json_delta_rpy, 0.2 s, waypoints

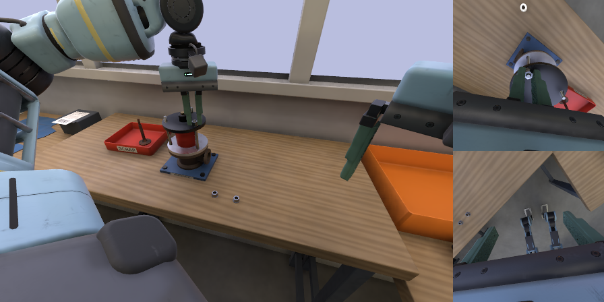R 432 17 207, 0 0 -100, 0 -100 0, 110. L 426 400 166, 0 1 -100, -80 60 0, 12. Camera 202 62 356, 57 58 -58, 71 -70 0

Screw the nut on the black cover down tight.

{"right": {"position": {"x": 0.2, "y": -0.3, "z": -0.2}, "rotation": {"roll": 0.0, "pitch": 0.0, "yaw": 0.1}}, "left": {"position": {"x": 0.8, "y": 0.2, "z": -0.5}, "rotation": {"roll": 0.0, "pitch": 0.0, "yaw": -29.5}, "grip": 0.00}}
